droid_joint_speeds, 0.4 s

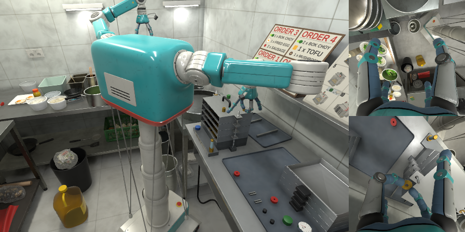R joints 36 90 -46 134 84 -79 5, 303 -369 272, 1 1 -100, 65 76 1, 17, tips 0 -15 111, 84 0 118, 0 15 111, -79 0 120. L joints 84 88 -53 99 -71 112 -54, 396 416 536, 0 0 -100, 0 -100 0, 126, tips 0 73 123, 73 0 123, 0 -73 123, -73 0 123. Torso joints 660. Base. Camera -541 -649 746, 65 56 -52, 65 -76 -2

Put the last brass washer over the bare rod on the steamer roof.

[0.19, -0.36, -0.07, -0.08, -0.10, -0.24, -0.11, 0.99, 0.000, 0.000, 0.000, 0.000, 0.000, 0.000, 0.000, 0.000, 0.000, 0.000, 0.000, 0.000, 0.00, 0.00, 0.00, 0.01, 0.00, 0.00, 0.00, 0.00, 0.000, 0.000, 0.000, 0.000, 0.000, 0.000, 0.000, 0.000, 0.000, 0.000, 0.000, 0.000, 0.000, 0.000, 0.000, 0.000]
